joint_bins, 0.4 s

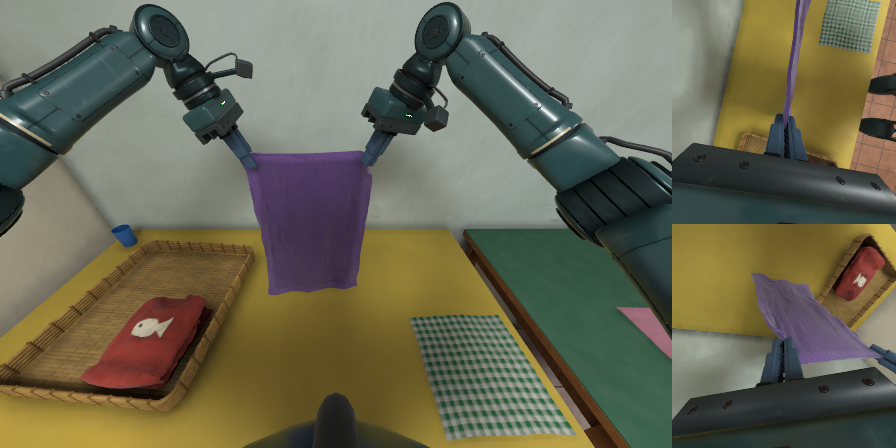R joints 94 21 -58 70 90 -98 -163, 565 -67 444, 18 40 -90, -57 79 23, 4. L joints 100 35 -70 70 103 -97 -50, 563 172 439, 12 -39 -91, -99 -2 -13, 3. Torso joints 444. Base. Head 0 36. Camera 117 0 607, 81 0 -59, 0 -100 0

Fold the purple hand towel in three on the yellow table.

124 117 122 97 111 145 122 0 122 118 118 111 112 156 111 0 128 128 128 128 128 128
